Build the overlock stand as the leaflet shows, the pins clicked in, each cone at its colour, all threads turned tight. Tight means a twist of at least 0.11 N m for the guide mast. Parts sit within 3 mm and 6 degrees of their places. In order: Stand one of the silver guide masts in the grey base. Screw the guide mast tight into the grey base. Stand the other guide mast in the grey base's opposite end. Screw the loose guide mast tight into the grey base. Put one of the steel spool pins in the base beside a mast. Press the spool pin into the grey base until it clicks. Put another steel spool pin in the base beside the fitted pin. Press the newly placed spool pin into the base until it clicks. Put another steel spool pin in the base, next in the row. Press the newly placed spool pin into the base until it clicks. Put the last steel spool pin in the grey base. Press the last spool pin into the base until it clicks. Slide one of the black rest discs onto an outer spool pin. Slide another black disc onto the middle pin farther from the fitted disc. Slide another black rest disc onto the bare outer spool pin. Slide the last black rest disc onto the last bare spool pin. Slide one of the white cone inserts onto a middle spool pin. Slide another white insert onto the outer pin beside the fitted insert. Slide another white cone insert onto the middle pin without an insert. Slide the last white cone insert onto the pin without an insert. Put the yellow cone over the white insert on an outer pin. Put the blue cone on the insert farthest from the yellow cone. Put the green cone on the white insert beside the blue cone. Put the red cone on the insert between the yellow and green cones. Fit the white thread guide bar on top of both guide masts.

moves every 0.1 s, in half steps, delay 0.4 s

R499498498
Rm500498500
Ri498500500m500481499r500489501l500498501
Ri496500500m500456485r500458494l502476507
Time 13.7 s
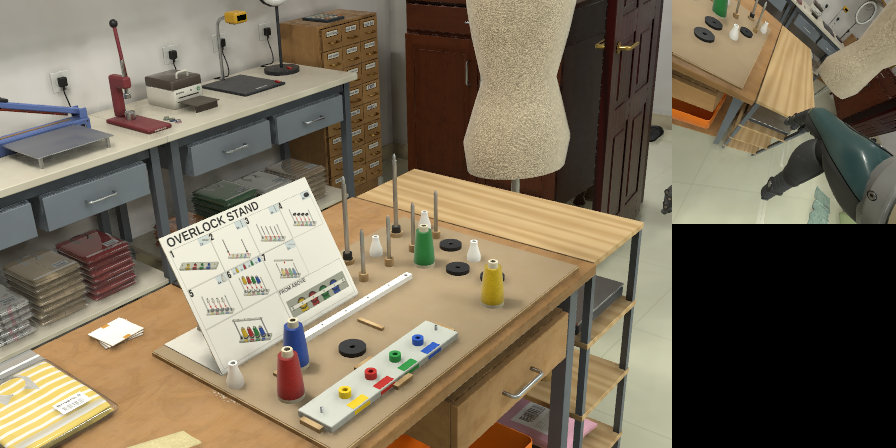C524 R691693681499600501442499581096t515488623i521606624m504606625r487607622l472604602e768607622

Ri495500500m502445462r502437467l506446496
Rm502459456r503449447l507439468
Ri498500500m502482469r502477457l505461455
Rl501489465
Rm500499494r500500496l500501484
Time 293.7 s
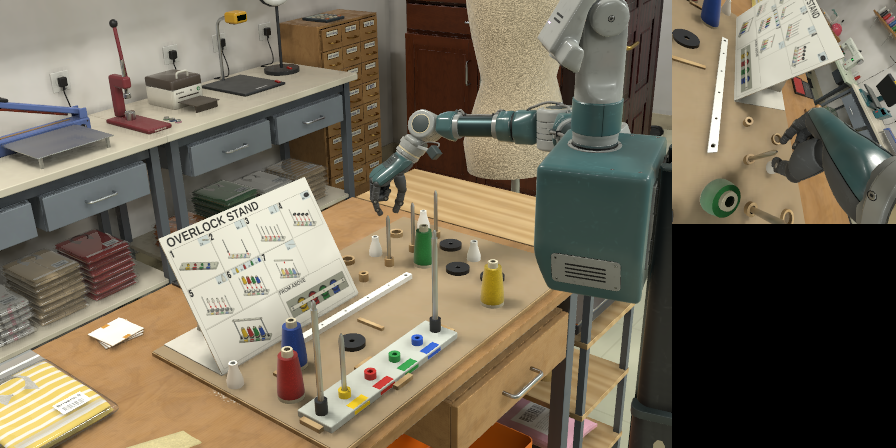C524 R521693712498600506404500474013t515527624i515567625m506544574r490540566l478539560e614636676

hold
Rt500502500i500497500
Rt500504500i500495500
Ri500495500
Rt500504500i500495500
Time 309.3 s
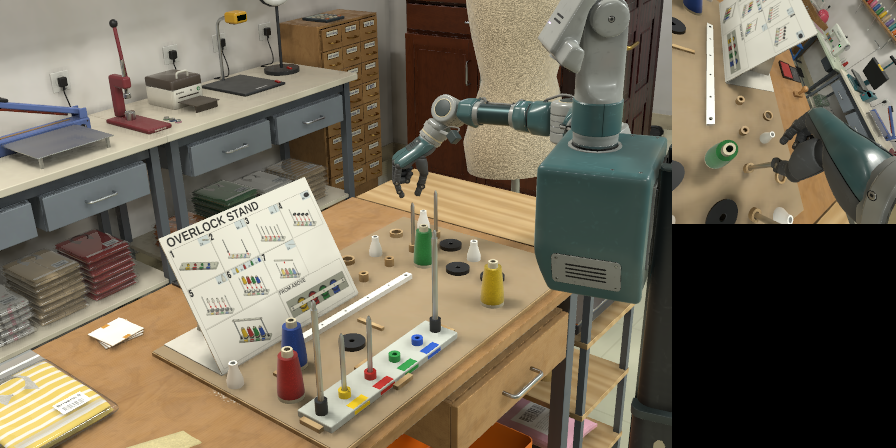C524 R536688728498600506401499485013t515527625i515566626m506544574r490540566l479539559e620633677

hold
R501500496
R501508494
R503520495
R503534495
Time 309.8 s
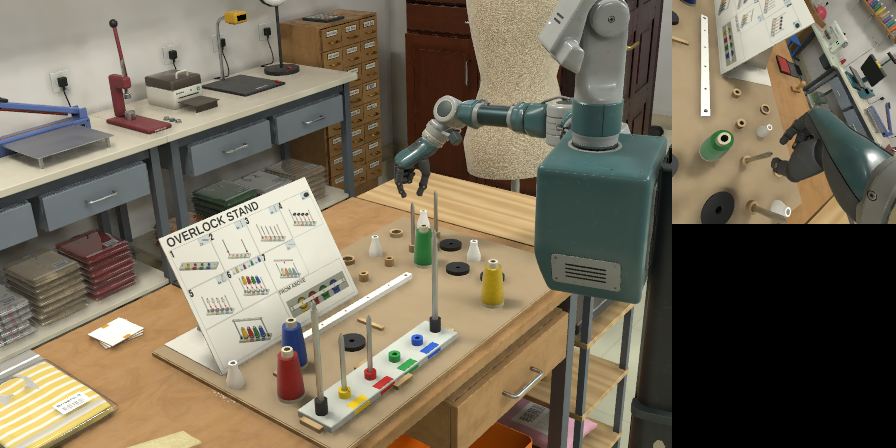C524 R537689731498600507401499486013t515527625i515566626m506544574r490540566l479539559e619634677

R501542496
R501538496
R501526496
R503512497
hold
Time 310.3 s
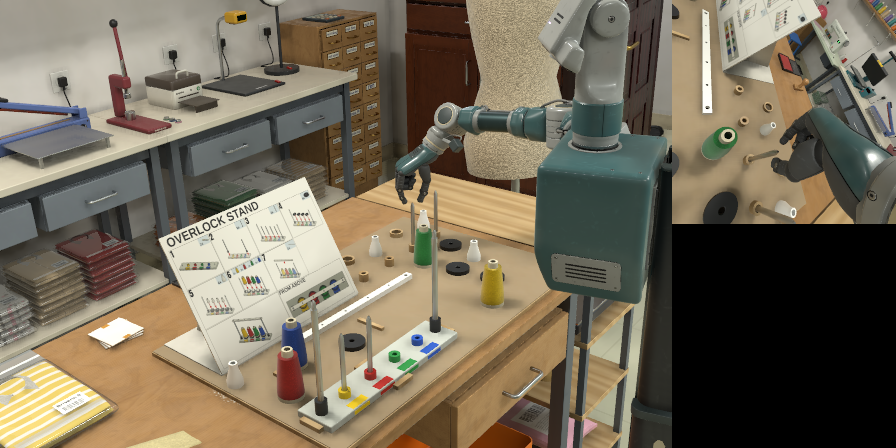C524 R538695731498600507401499486013t515527625i515566626m506544574r490540566l479539559e619635676

R501498496
Rt500503500i500496500
Rt500506500i500494500
Ri500494500
Rt500505500i501493500
Rt500505500i501493500
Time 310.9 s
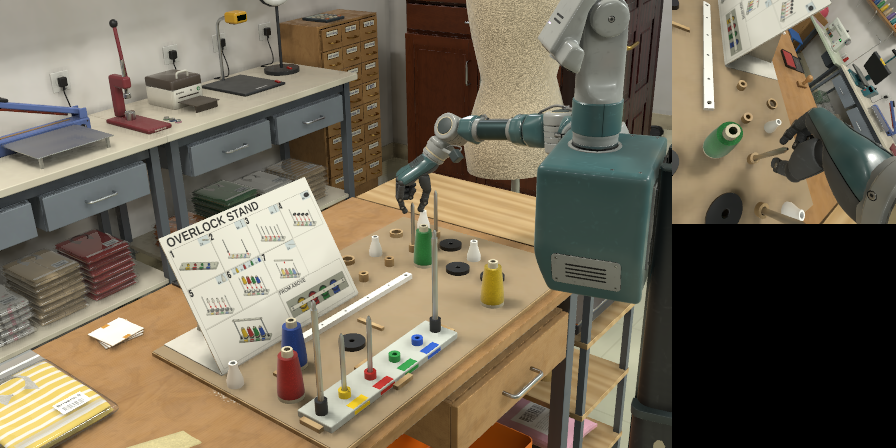C524 R538700731498600507401499486013t515527625i515566626m506544574r490540566l479539559e618638676

Rt500505500i501493500
Rt500505500i501494500
Rt500505498i501493497
Rt501511496i502489495m500500497r500500497l500500498
Rt501516494i502485493l501500497
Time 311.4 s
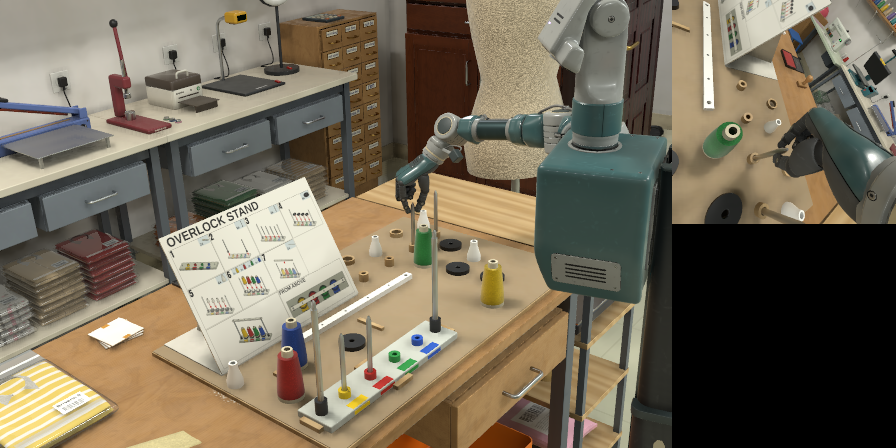C524 R538700731498600507401499486001t515534625i516557626m506544574r490540566l479539559e618638676

Ri502486494m500500497r500500497
Rt502515495i502485495m500500497r500500497l501501497
Rm500500497r500500497
Rm500500497r500500497l500500498
Ri503485494m500500497r500501497l500500498
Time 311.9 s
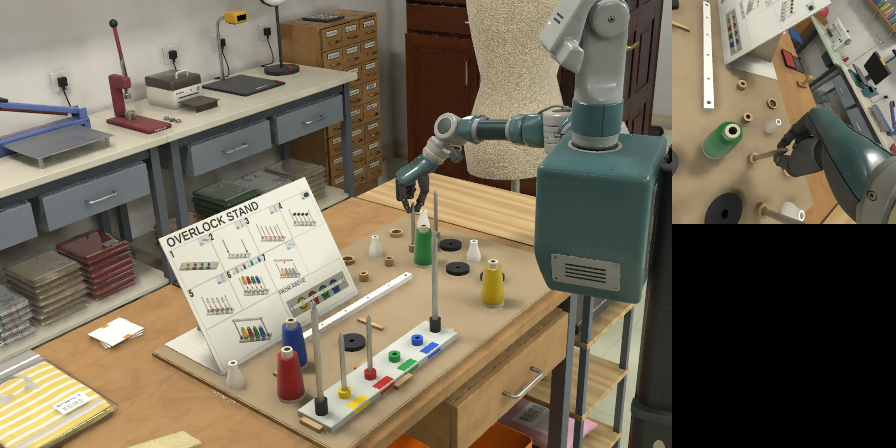C524 R538700731498600507401499486000t515535624i516555625m506544572r490540563l479539557e618638676

hold
Rt503515495m500500497r500501498l500501498
hold
R501496494m500500497r500501498l500501498
hold
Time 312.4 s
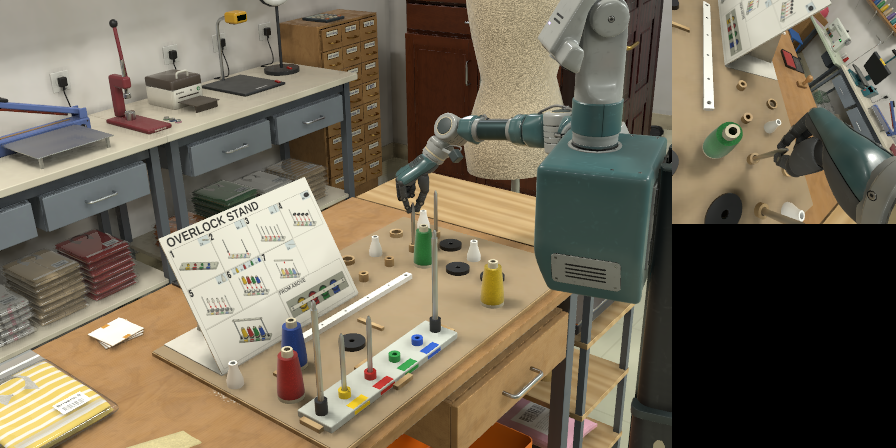C524 R538700731498600507401499486000t515535624i516554626m506544567r490540559l479540554e618638676

R503496497
Rm500501499r499501499l500501500
hold
R501488496
R501474496
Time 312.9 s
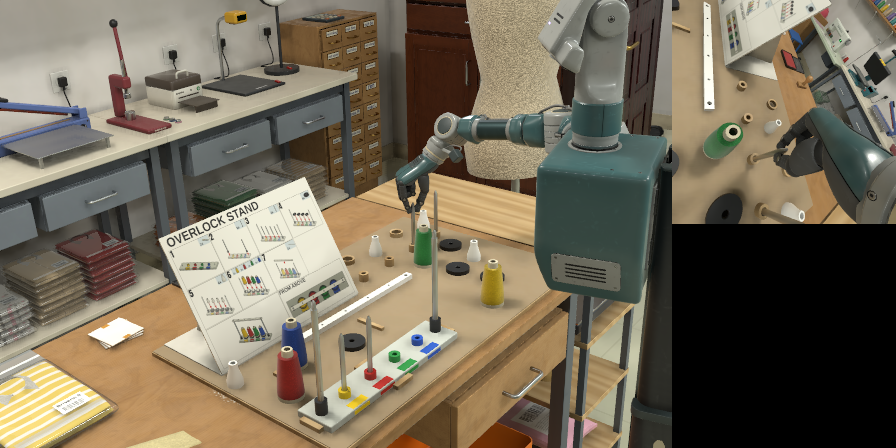C524 R538700731498600507401499486000t515535624i517554626m506544563r490541557l478541551e618638676

R499460494
R498454489
R491456475500498500500
R482464455500494500500t504515495i501486494r500501500
R473472432500492500500e512484503
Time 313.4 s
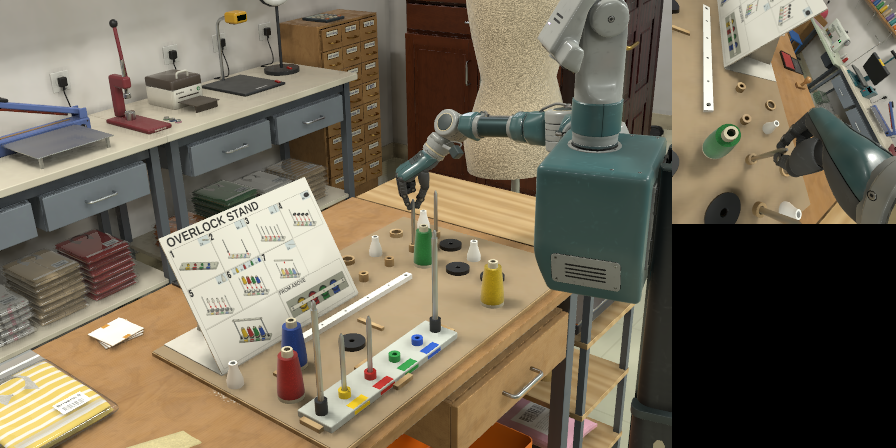C524 R538696731498600507401499486000t515535624i517554626m506545563r489542556l478542551e619637676

R465476412500488500500
R465482397500486500500
R464490391500484500500
R467494389500482502500
R469494388498482501500
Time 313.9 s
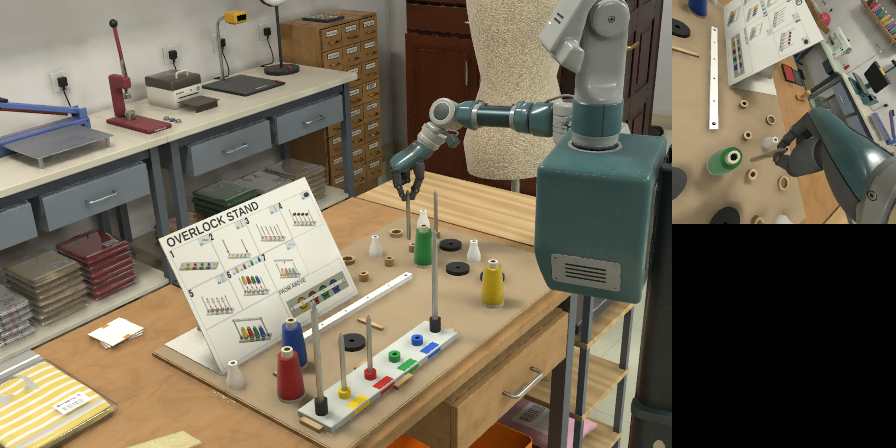C524 R533687720498600507402499482000t516535625i516554626m506545563r490543556l478542551e623633676

R473496387498482501500
R475498387500480502500e496496501
R480498386500480500500e489498502
R482498385500480500500
R484502385500478502500
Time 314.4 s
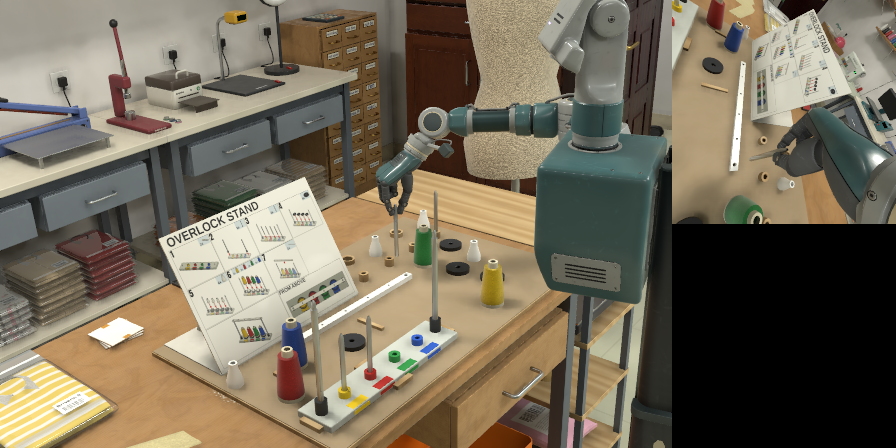C524 R524685692496600507406499467000t516535625i516554626m506545563r490543556l478542551e625632676

R486502386498478501500
R488502384498480500500
R491502383500480500500
R495504384500480502500e467508500
R497504384498482501500e463508499
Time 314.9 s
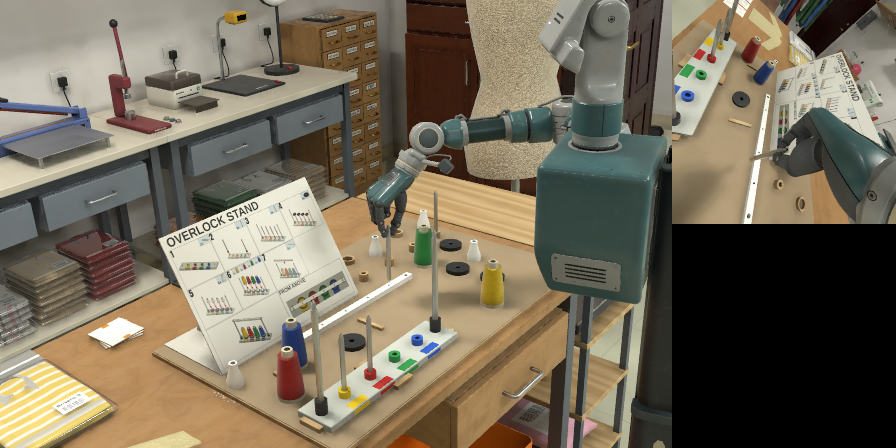C524 R518685662494600506414498449000t516535625i516554626m506545563r490543556l478542551e622632676

R501504385498482500500t501515495e457512498
R502506385500484500500
R503506392500486502500
R505508402500488502500
R506510421500490500500
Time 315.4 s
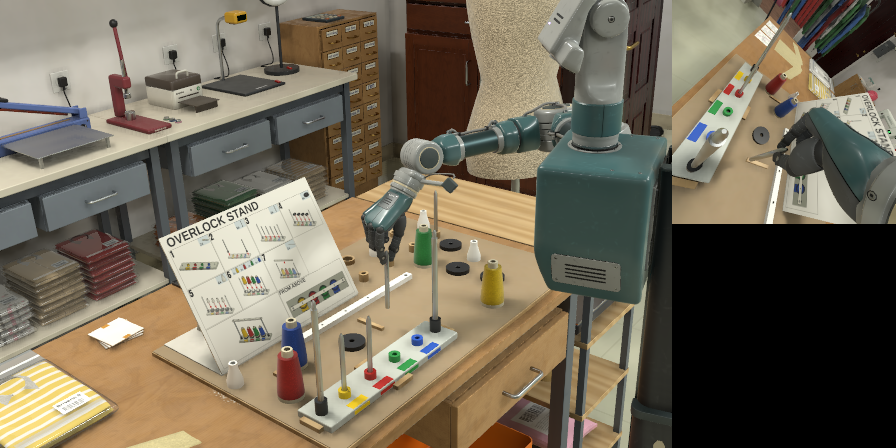C524 R516686632493600504424497435000t516535625i516554626m506545563r490543556l478542551e613635676

R504510441500494500500
R502508464
hold
hold
R500498498
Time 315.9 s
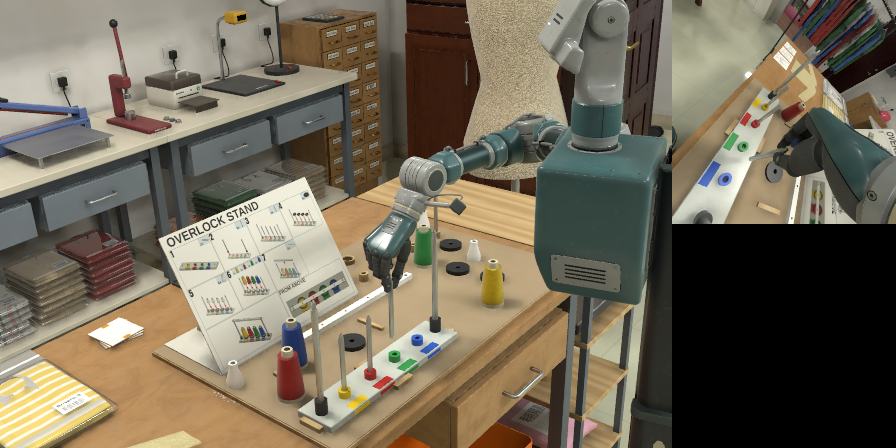C524 R517689607492600503432497427000t516535624i516555626m506545563r490543556l478542551e601640675

hold
hold
hold
R500500498
hold
hold
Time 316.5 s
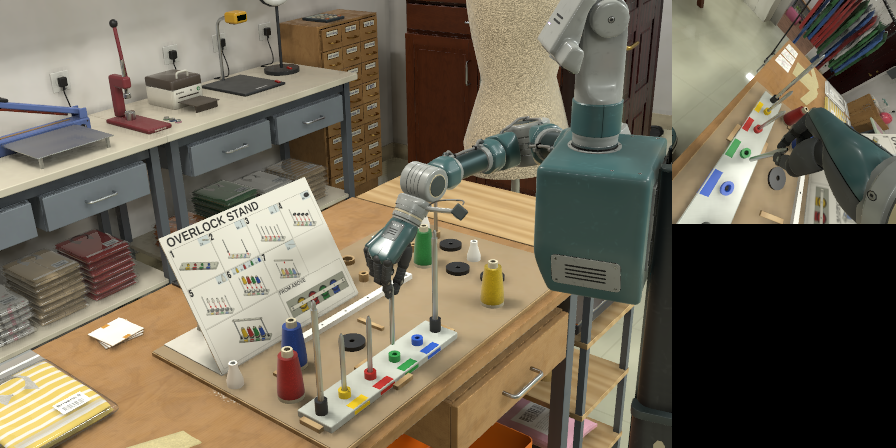C524 R517690604492600503432496427000t516535624i516555626m506545563r490543556l478542551e598642674

hold
R501500494
R502502490
R503502486
R504502484
R501500486
R503500486
R503502486
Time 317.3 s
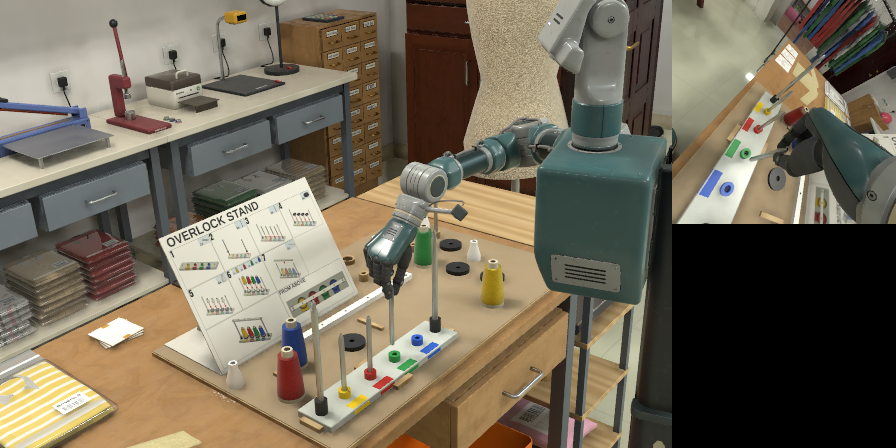C524 R517690604492600503432496427000t516535624i516555626m506545563r490543556l478542551e598642674

R503506486
R503506488
R502506492
R501504496
R500504498
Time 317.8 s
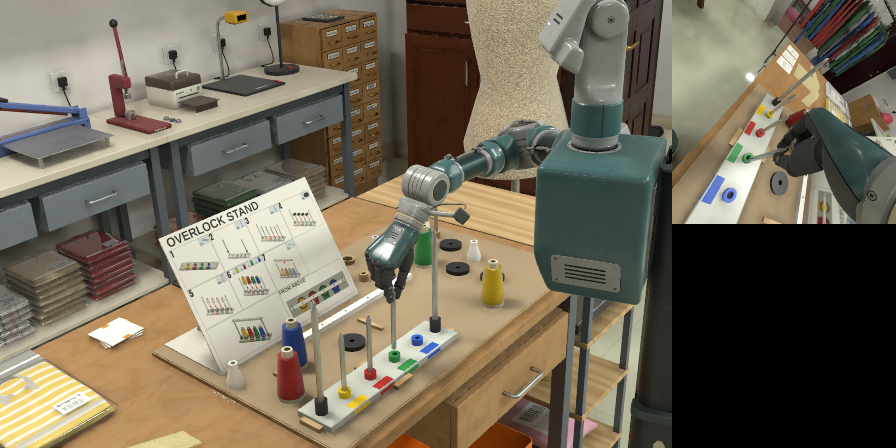C524 R517691601492600503432497427000t516535624i516555626m506545563r490543556l478542551e596643673

hold
R501502496
R501502496
R501504496
hold
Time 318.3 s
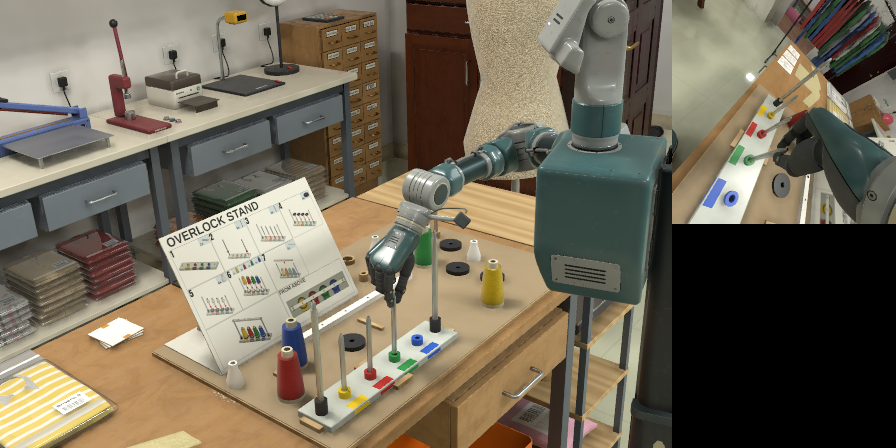C524 R518692600492600503432496427000t516535624i516555626m506545563r490543556l478542551e596644673

R500502498
R500502498
R501502496
R499502494
R499502494
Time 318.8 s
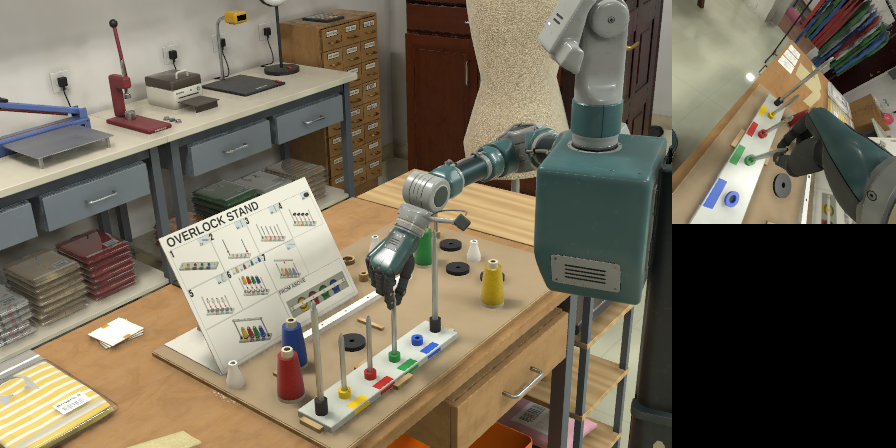C524 R518693600492600503432496427000t516535624i516555626m506545563r490543556l478542551e596645673

hold
R501504496
hold
R501504496
R501500496
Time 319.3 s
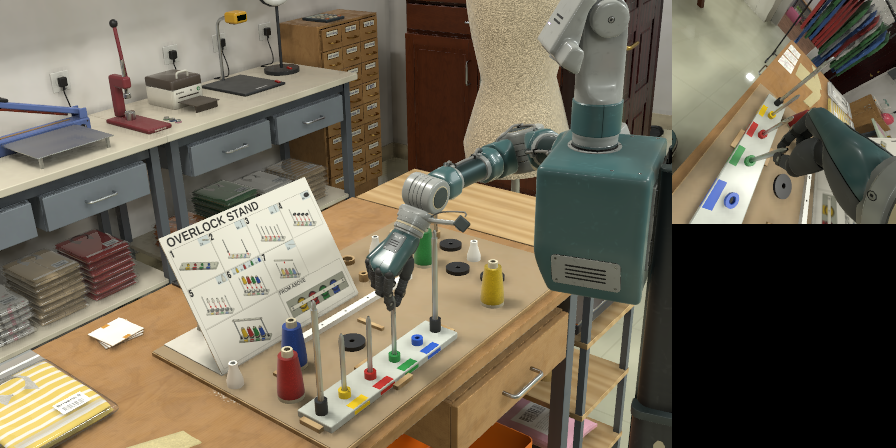C524 R517694599492600503432496427000t516535624i516555626m506545563r490543556l478542551e595645673

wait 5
Rt501514495i502488495
Rt501506498i501494498
R500498498t500499500i499500500
Ri500501500
Rt500498500i500501500
Rt500498500i500502500
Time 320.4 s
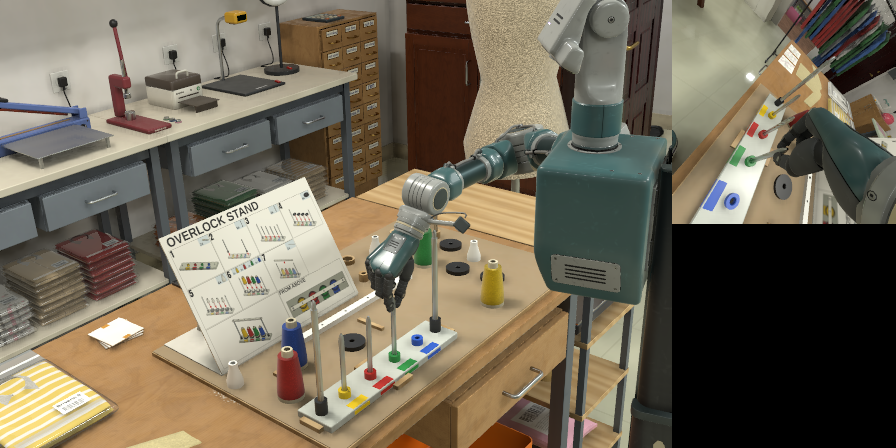C524 R517694599492600503432496427000t515536624i516555626m506545563r490543556l478542551e595645672

Rt500496500i499504500
Rt500495500i499508499m500498503r500499502l501498503
Rt500497500m500499504r500498506l500499503
Rt500499500m500499508r500499504l501498505
Ri500501500l500499502
Rm500500503r500500502l500500502
